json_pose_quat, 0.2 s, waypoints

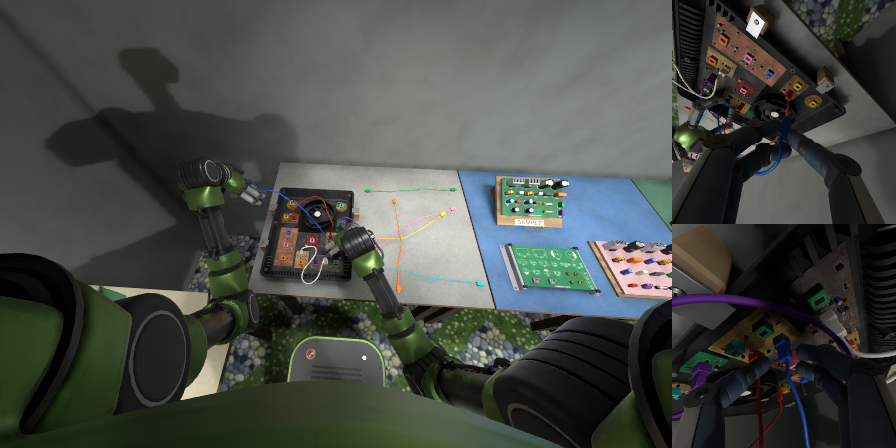R 477 49 53, 16 53 -83, -85 51 16, 26, tips 0 -23 143, 12 21 141, -12 19 146. L 561 276 199, 18 -50 -85, 84 53 -14, 0, tips 0 10 146, 12 -11 144, -12 1 138. Base. Camera 101 5 802, 52 3 -85, 6 -100 0
{"right": {"position": [0.477, 0.049, 0.053], "rotation": [0.206, -0.452, 0.843, 0.206], "gripper": 0.026, "thumb": [0.000, -0.023, 0.143], "index": [0.012, 0.021, 0.141], "middle": [-0.012, 0.019, 0.146]}, "left": {"position": [0.561, 0.276, 0.199], "rotation": [0.201, 0.448, 0.851, -0.186], "gripper": 0.000, "thumb": [0.000, 0.010, 0.146], "index": [0.012, -0.011, 0.144], "middle": [-0.012, 0.001, 0.138]}, "base": [0.000, 0.000, 0.000]}

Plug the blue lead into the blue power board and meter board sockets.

{"right": {"position": [0.476, 0.050, 0.052], "gripper": 0.028, "thumb": [0.000, -0.022, 0.146], "index": [0.012, 0.015, 0.145], "middle": [-0.012, 0.031, 0.147]}, "left": {"thumb": [0.000, -0.010, 0.137], "index": [0.012, 0.011, 0.132], "middle": [-0.012, 0.005, 0.136]}}
